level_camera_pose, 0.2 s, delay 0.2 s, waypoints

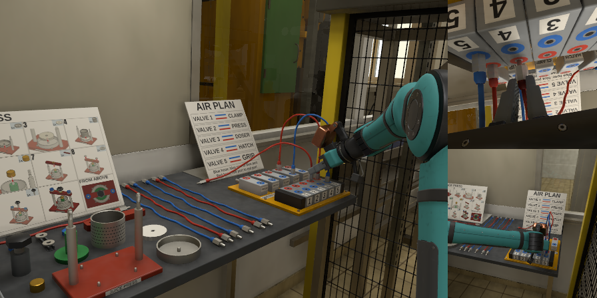R 303 318 1134, -53 61 60, -73 4 -68, 12. Base. Camera 402, 1 22 97, 100 -4 0
R576579533447561560427504432012 B500500500

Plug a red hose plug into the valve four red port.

R576581534447561559427503431000
